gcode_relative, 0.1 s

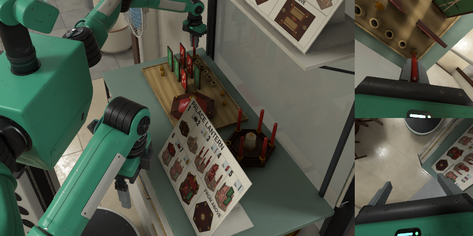R 456 -207 1308, 0 0 -100, 0 100 0, 110. L 280 895 941, 0 0 -100, -93 37 0, 13. Base. Camera 733 -708 2064, -23 68 -70, 95 31 -2

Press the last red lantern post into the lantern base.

T2 G91 G1 X4.1 Y-7.9 Z15.6 A0.0 B0.0 C0.0 S0.0
